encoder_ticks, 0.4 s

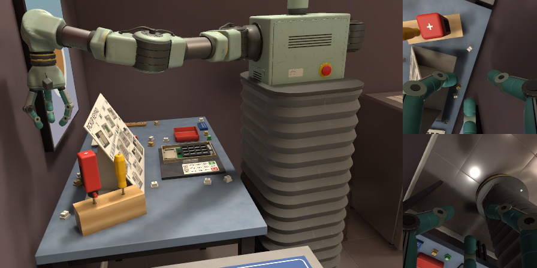R joints 90 31 -96 112 -125 101 50, 446 -108 1053, 1 0 -100, -100 1 -1, 50, tips 0 -33 147, 28 17 147, -29 17 146. L joints 88 132 -74 67 -140 126 21, -100 780 1167, -1 5 -100, -66 75 5, 43, tips 0 35 147, 24 -14 147, -23 -13 147. Torso joints 499. Base. Camera -1057 589 1446, 91 -21 -35, -24 -97 -4
3069,2400,955,3321,631,3199,2618,50,0,-33,147,28,17,147,-29,17,146,3044,3553,1206,2807,450,3481,2286,43,0,35,147,24,-14,147,-23,-13,147,499,0,0,2048

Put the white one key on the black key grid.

3066,2401,954,3321,628,3196,2620,50,0,-33,147,28,17,147,-30,17,147,3197,3516,1029,2715,461,3345,2410,11,0,22,144,12,-7,142,-11,-6,142,501,0,0,2048
